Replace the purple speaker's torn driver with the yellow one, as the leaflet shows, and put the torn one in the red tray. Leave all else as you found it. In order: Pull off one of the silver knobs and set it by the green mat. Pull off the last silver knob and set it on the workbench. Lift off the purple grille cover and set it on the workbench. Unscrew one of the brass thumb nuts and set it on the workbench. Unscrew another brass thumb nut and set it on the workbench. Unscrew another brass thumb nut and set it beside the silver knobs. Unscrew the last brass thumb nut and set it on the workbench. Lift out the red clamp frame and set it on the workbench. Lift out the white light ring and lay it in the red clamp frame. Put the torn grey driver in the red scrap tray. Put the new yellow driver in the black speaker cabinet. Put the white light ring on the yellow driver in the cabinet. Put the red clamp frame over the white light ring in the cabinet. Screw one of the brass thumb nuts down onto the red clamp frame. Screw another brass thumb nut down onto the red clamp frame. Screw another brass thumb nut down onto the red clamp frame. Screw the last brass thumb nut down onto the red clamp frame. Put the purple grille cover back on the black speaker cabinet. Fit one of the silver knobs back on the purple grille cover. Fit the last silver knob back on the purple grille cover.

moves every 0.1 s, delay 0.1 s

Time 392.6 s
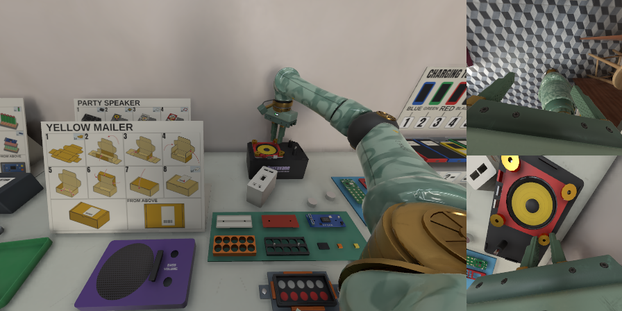C534 R545587402500600500452500588021e581545340 L395581168500600500520500598110e445508118 E456534

R500500500500559501500
R500500500500559500500
R500500500500558500500
R500500500500559501500
R500500501500559501500
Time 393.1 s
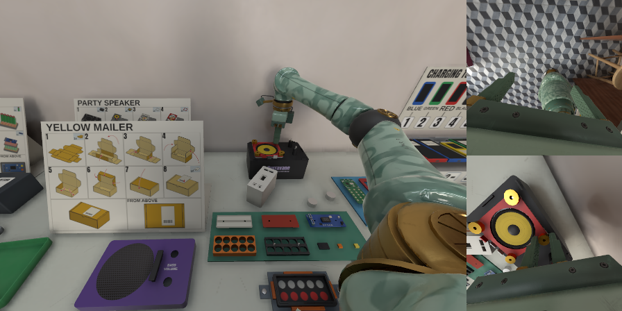C534 R545587401501600500554499584021e582544339 L395581168500600500520500598110e445508118 E456534

R500500501500559501500
R500500501499559501500
R500500501499559501500
R500500501500559500500e500494500
R500500501501559500500
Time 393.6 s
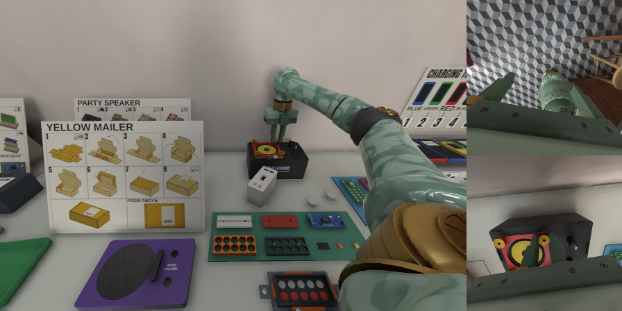C534 R545587401500600499600500493021e581543339 L395581168500600500520500598110e445508118 E456534

R501500501500560500500
R501500501500559501500
R501500501500558500500
R501500501500559500500
R501500501500555500500
